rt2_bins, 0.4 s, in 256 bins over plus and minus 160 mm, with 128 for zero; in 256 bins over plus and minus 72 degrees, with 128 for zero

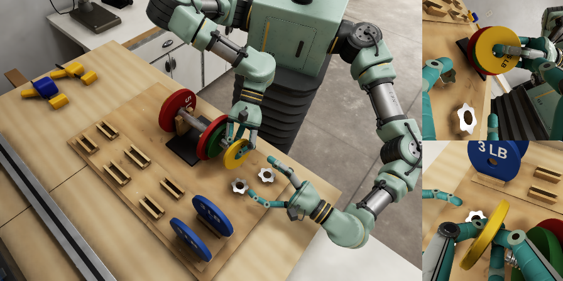R 524 5 131, 70 6 -71, -25 -91 -32, 6, tips 0 -10 144, -13 -7 135, 7 5 142. L 525 109 105, -26 -97 0, 0 0 100, 121, tips 0 68 147, 60 -34 147, -60 -34 146. Base. Camera 910 119 738, -53 -26 -81, -45 89 1

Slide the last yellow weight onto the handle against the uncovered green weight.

0 113 140 114 114 121 142 202 128 128 128 128 128 128 128 128 128 128 128 128 128 128 128 36 128 128 128 128 128 128 128 128 128 128 128 128
